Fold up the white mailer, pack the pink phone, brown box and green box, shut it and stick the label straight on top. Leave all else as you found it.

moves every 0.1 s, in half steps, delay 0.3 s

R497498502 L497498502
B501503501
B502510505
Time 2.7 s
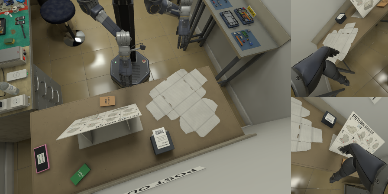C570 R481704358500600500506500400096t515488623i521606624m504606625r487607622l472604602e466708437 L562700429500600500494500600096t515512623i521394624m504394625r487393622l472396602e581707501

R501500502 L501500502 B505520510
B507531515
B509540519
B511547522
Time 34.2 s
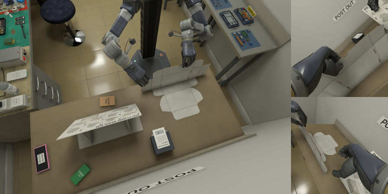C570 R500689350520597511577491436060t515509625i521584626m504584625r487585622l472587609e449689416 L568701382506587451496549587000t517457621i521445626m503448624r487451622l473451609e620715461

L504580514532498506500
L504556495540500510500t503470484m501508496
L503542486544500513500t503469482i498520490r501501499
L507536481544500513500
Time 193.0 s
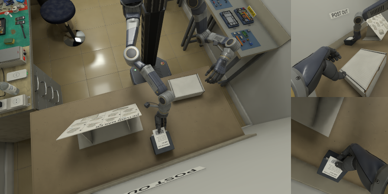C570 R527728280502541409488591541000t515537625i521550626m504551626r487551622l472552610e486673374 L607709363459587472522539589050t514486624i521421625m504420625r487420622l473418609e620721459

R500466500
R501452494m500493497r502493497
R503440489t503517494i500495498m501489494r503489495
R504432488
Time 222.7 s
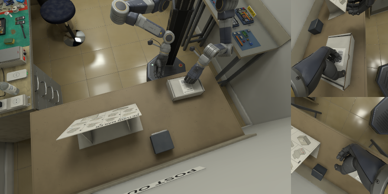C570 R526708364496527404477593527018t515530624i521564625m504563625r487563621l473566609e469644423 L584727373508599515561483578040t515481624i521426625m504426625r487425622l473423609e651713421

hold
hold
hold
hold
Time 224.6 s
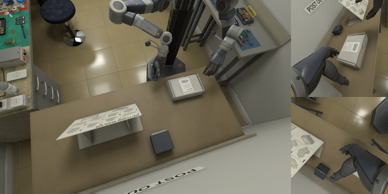C570 R522705359496527404477593527096t515489624i521604625m504604626r487604622l473599605e466646426 L613705381490599488547515587096t515511623i521395624m504394625r487396622l472396603e662720438

hold
hold
hold
hold
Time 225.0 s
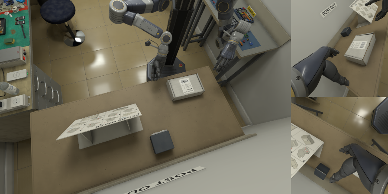C570 R522705359496527404477593527096t515488623i521602626m504607625r487607622l472601604e466646426 L623702385486596478541526587096t515512623i521394624m504394625r487393622l472395602e660726453

R502496503 L500500504
R503496505 L500500504
hold
hold
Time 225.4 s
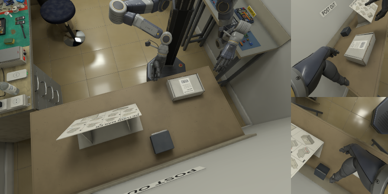C570 R522705359496527404477593527096t515488623i521602626m504607625r487607622l472601604e466646426 L623702385486597478541526587096t515512623i521394624m504394625r487393622l472395602e660726452

hold
hold
hold
hold
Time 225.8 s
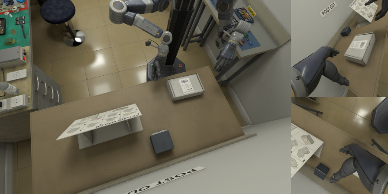C570 R523705359496527404477593527096t515488623i521602626m504607625r487607622l472601604e466646426 L623703385486597478541526587096t515512623i521394624m504394625r487393622l472395602e660726453

hold
hold
hold
hold
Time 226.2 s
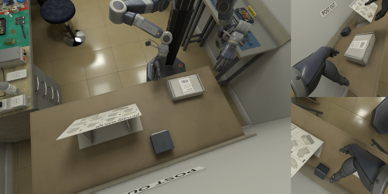C570 R523705359496527404477593527096t515488623i521602626m504607625r487607622l472601604e466646426 L623703385486597478541526587096t515512623i521394624m504394625r487393622l472395602e660726453

hold
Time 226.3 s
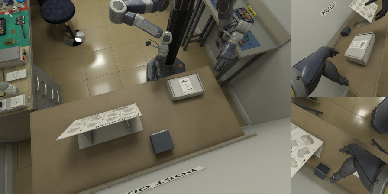C570 R523705359496527404477593527096t515488623i521602626m504607625r487607622l472601604e466646426 L623703385486597478541526587096t515512623i521394624m504394625r487393622l472395602e660726453

hold
hold
hold
hold
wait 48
done
